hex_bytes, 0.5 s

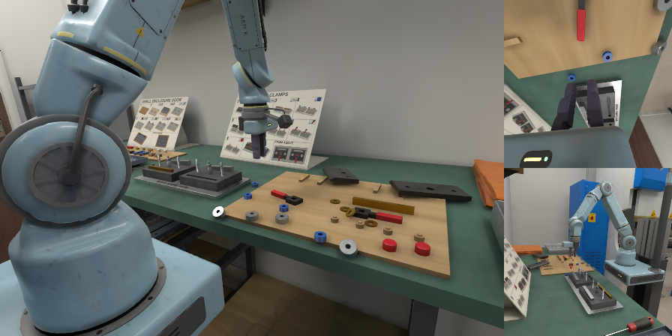R 6 150 652, 0 100 1, -55 1 -83, 17. Base. Camera 267, -2 28 96, 100 6 0

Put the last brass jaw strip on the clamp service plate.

DD277A7FA800800800C23800800800
